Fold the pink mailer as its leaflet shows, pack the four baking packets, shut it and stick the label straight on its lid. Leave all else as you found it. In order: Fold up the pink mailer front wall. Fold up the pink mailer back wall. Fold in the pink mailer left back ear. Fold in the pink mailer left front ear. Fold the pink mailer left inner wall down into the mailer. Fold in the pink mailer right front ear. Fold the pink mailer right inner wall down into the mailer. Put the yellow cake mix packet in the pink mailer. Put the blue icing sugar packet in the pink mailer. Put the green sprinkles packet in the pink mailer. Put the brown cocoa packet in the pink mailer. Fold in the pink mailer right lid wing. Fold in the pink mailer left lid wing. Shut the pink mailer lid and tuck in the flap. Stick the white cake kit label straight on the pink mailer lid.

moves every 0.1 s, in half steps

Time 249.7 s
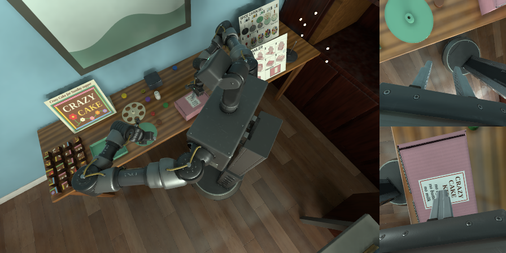C566 R486777433474596489442494582000e540684485 L422747342513597522599487497044e393667271

R495548503494502490500
R498548501
R500534500
R500516500
hold
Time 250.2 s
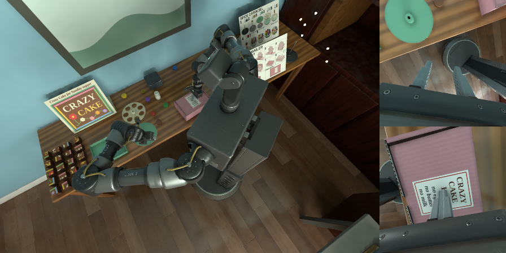C566 R485785433477596488443496582000e537688484 L422746342513597522599487497044e393667271

hold
hold
R498500501
hold
hold
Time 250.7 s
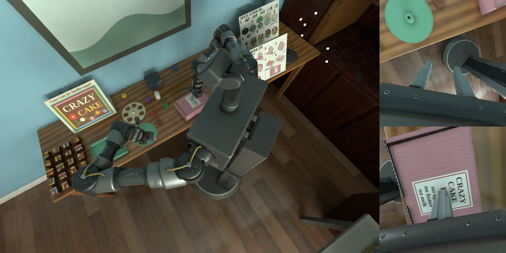C566 R485785433477596488443497582000e537688484 L422747342513597522599487497044e393667270

hold
R500500500500500500518
R502502499
R501504497
hold
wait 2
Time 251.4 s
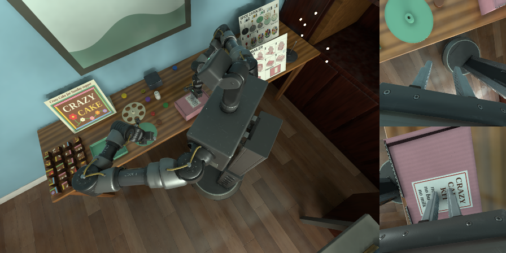C566 R485785433477597488443496582018e537688484 L422747342513597522599487497044e393667270

R502504499500500500518
hold
hold
hold
R501504497500500500517
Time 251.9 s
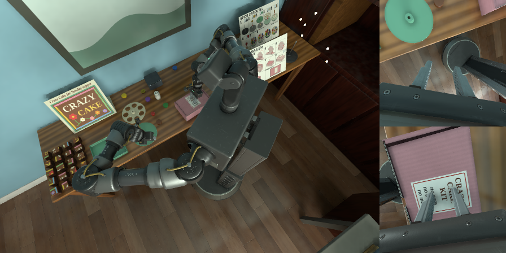C566 R485785433477596488443496582035e537688484 L422747342513597522599487497044e393667270

hold
hold
R502504499
R502504499500500500519
hold
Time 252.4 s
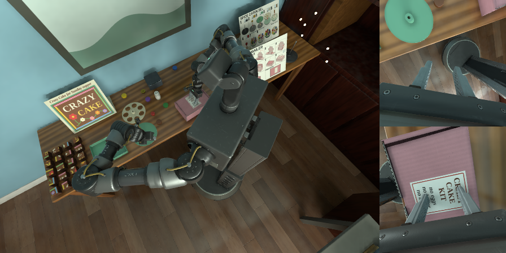C566 R485785433477597488443497582066e537688484 L422747342513597522599487497044e393667270

hold
hold
R501504497500500500518
hold
hold
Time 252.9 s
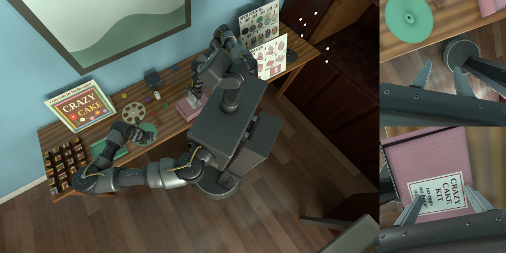C566 R485785433477597487443497582088e537688484 L422747342513597522599487497044e393667270

hold
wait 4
R499460498
R492418495500500500500
R473392486496502498500
R458398472493506492500e436430499
